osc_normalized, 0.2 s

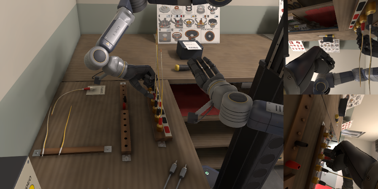R 315 -88 67, -61 51 -61, -64 -77 0, 8, tips 15 30 124, 15 63 126, 6 43 72, -10 40 64, -22 40 57. L 200 -59 196, 34 -82 46, 48 57 66, 0, tips 15 -41 123, 22 -51 126, 4 -50 125, -12 -51 122, -27 -53 109. Base. Camera 466 542 493, -14 -82 -56, -99 15 3

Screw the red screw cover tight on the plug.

[0.010, 0.012, 0.007, 0.008, -0.005, 0.394, 0.84, 0.000, 0.000, 0.000, 0.000, 0.000, 0.000, -0.003, 0.003, 0.010, 0.000, -0.001, 0.006, 0.000, 0.000, 0.000, -0.001, 0.005, 0.000, 0.000, 0.000, 0.000, 1.00, 0.000, 0.000, 0.000, 0.000, 0.000, 0.000, 0.000, 0.000, 0.000, 0.000, 0.000, 0.000, 0.000, 0.000, 0.000, 0.000, 0.000, 0.000]
